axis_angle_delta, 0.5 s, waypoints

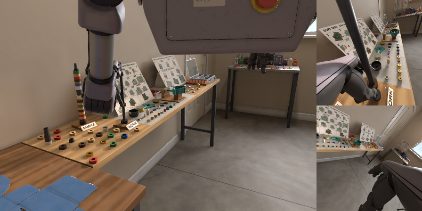R 465 -290 305, 0 0 -100, 100 0 0, 96, tips 15 -12 123, 26 105 124, 5 106 125, -16 106 122, -40 102 103. L 615 311 120, 2 -38 -93, -98 -18 5, 15, tips 15 -24 124, 22 -65 126, 5 -44 65, -12 -42 58, -28 -39 53. Base. Camera -470 116 445, 95 1 -30, 0 -100 -2

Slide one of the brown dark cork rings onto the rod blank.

right position: 0.0 0.0 0.0
left position: 0.0 0.0 -7.6; rotation: 0.48 -0.69 0.54 0.4; gripper: 0.0; thumb: 0.2 -0.7 -0.1; index: -0.1 0.7 -0.1; middle: 0.0 0.0 0.1; ring: 0.0 -0.1 0.0; little: 0.0 -0.1 0.0
base: 0.0 0.0 0.0
